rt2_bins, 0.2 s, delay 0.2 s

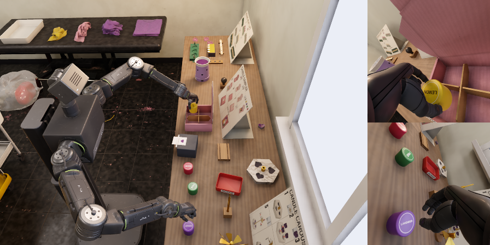R 566 -289 105, 20 -20 -96, 71 71 0, 14, tips 13 26 105, 20 53 106, 5 53 105, -8 34 55, -18 33 50. L 572 477 108, 0 -1 -100, -67 -75 0, 32, tips 12 -9 105, 12 -69 105, 5 -38 53, -8 -35 47, -18 -35 43. Base. Camera 623 -893 1316, -6 71 -70, 100 4 -4

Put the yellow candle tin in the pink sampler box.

0 128 128 128 128 128 128 211 128 128 128 128 128 128 128 128 128 128 128 128 128 128 128 128 128 117 128 128 128 201 128 128 128 128 128 128 128 128 128 128 128 128 128 128 128 128 128 128
